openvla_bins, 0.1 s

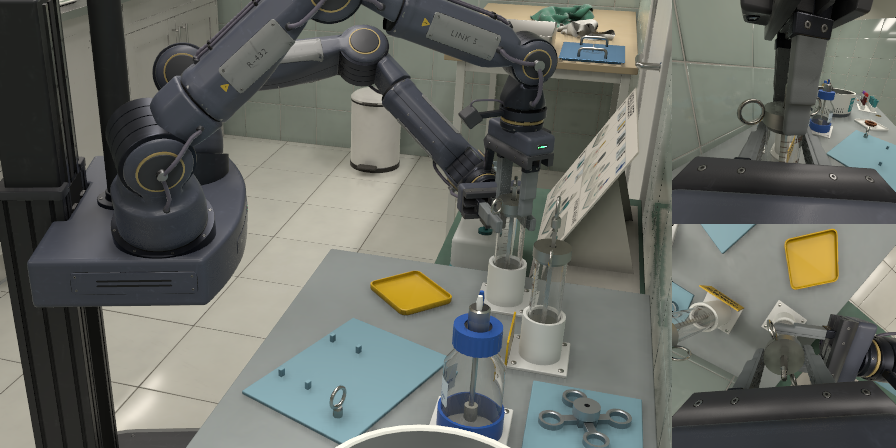R 276 -36 1307, 0 91 42, -38 -38 84, 51. L 277 -1 1315, 16 41 -90, -99 6 -15, 43. Base. Camera 1486, 1 -91 -41

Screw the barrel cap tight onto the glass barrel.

129 128 128 127 166 145 93 128 128 128 128 128 128 71 128 128 128
